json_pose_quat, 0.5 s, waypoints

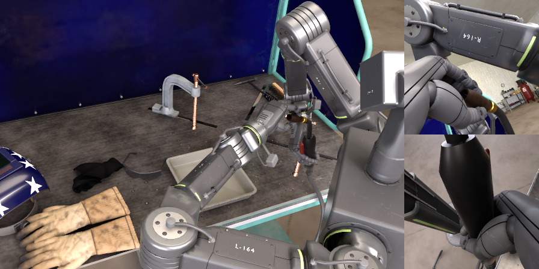R 180 -307 1120, -78 4 -62, 43 75 -51, 0, tips 13 33 103, 19 44 104, 6 47 104, -8 37 46, -18 35 43. L 254 -190 1322, -50 -75 -44, 3 49 -87, 12, tips 13 -25 104, 20 -51 106, 5 -49 104, -8 -36 47, -18 -35 43. Camera 180 677 1913, 26 -74 -62, -93 -37 5
{"right": {"position": [0.180, -0.307, 1.120], "rotation": [0.413, -0.328, -0.838, 0.140], "gripper": 0.000, "thumb": [0.013, 0.033, 0.103], "index": [0.019, 0.044, 0.104], "middle": [0.006, 0.047, 0.104], "ring": [-0.008, 0.037, 0.046], "little": [-0.018, 0.035, 0.043]}, "left": {"position": [0.254, -0.190, 1.322], "rotation": [0.214, -0.142, -0.836, 0.484], "gripper": 0.012, "thumb": [0.013, -0.025, 0.104], "index": [0.020, -0.051, 0.106], "middle": [0.005, -0.049, 0.104], "ring": [-0.008, -0.036, 0.047], "little": [-0.018, -0.035, 0.043]}}

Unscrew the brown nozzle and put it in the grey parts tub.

{"right": {"position": [0.180, -0.307, 1.122], "rotation": [0.409, -0.327, -0.840, 0.143], "thumb": [0.015, 0.050, 0.096], "index": [0.017, 0.036, 0.101], "middle": [0.004, 0.029, 0.091], "ring": [-0.009, 0.036, 0.047], "little": [-0.018, 0.034, 0.044]}, "left": {"position": [0.255, -0.186, 1.324], "rotation": [0.215, -0.141, -0.837, 0.483], "gripper": 0.000, "thumb": [0.014, -0.032, 0.102], "index": [0.019, -0.045, 0.104], "middle": [0.005, -0.047, 0.103], "ring": [-0.008, -0.036, 0.048]}}
